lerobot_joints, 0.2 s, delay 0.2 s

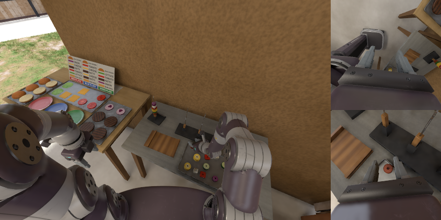R joints 13 49 49 84 143 47 -3, 490 -192 72, 64 29 -71, 43 -91 1, 43. L joints 34 2 -14 147 0 44 -129, 245 311 382, 0 0 -100, 100 -9 0, 60. Torso joints 831. Base. Camera 21 1 907, 68 1 -73, 1 -100 0
{"right_j1.pos": 13.5, "right_j2.pos": 48.8, "right_j3.pos": 49.4, "right_j4.pos": 84.4, "right_j5.pos": 143.5, "right_j6.pos": 47.1, "right_j7.pos": -3.0, "right_grip.pos": 46, "left_j1.pos": 33.5, "left_j2.pos": 2.1, "left_j3.pos": -13.8, "left_j4.pos": 147.5, "left_j5.pos": 0.0, "left_j6.pos": 44.4, "left_j7.pos": -128.8, "left_grip.pos": 64, "t1.pos": 831.1, "forward.pos": 0.0, "left.pos": 0.0, "turn_left.pos": 0.0}

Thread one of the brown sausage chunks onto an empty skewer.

{"right_j1.pos": 13.6, "right_j2.pos": 55.8, "right_j3.pos": 49.3, "right_j4.pos": 78.5, "right_j5.pos": 144.0, "right_j6.pos": 47.9, "right_j7.pos": -4.0, "right_grip.pos": 46, "left_j1.pos": 33.6, "left_j2.pos": 2.0, "left_j3.pos": -13.8, "left_j4.pos": 147.5, "left_j5.pos": 0.0, "left_j6.pos": 44.4, "left_j7.pos": -128.9, "left_grip.pos": 64, "t1.pos": 831.1, "forward.pos": 0.0, "left.pos": -0.1, "turn_left.pos": 0.0}
